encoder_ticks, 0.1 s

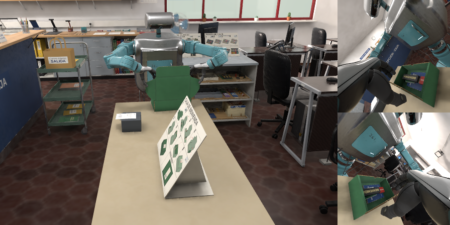R joints 94 26 -70 56 133 -97 -93, 541 -110 207, -9 35 -93, -57 75 33, 63, tips 15 8 124, 21 85 125, 4 86 125. L joints 98 38 -81 61 141 -95 -98, 533 180 208, -6 -36 -93, 53 78 -34, 63, tips 15 -8 124, 21 -86 125, 4 -86 125. Torso joints 230. Base. Camera 2245 -262 715, -91 14 -39, 16 99 0
3112,2345,1248,2681,3556,945,993,63,15,8,124,21,85,125,4,86,125,3159,2480,1131,2741,3658,962,938,63,15,-8,124,21,-86,125,4,-86,125,230,0,0,2048

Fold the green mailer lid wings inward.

3108,2356,1251,2699,3556,961,1004,63,15,8,124,21,85,125,4,86,126,3157,2487,1133,2753,3660,975,947,63,15,-8,124,21,-86,125,4,-86,125,230,0,0,2048
